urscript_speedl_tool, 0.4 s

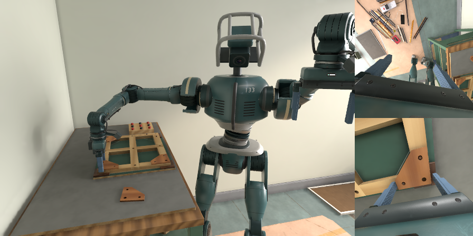R -342 478 926, 0 100 0, 22 0 -97, 95. L 359 163 556, 0 100 0, -96 0 29, 110. Base. Camera 529, 0 28 96, 100 1 0

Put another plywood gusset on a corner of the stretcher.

speedl(in_tool([0.001, 0.000, -0.014, 0.00, 0.00, 0.00]), a=5) # right
rq_move(18) # right
speedl(in_tool([0.000, 0.000, 0.000, 0.00, 0.00, 0.00]), a=5) # left
rq_move(0) # left
set_base([0.000, 0.000, 0.000])
